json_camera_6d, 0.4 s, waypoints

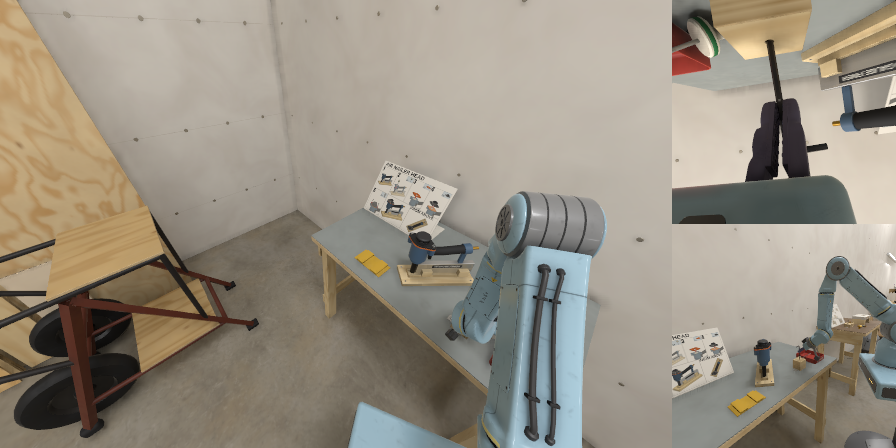R 439 272 714, 52 18 84, -73 -42 54, 5. Camera 1582, 0 -78 -63
{"arm": {"position": [0.439, 0.272, 0.714], "rotation": [-0.446, 0.890, 0.091, -0.728, -0.420, 0.542], "gripper": 0.005}}

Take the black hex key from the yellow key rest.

{"arm": {"position": [0.439, 0.275, 0.716], "rotation": [-0.446, 0.890, 0.092, -0.728, -0.421, 0.542], "gripper": 0.000}}
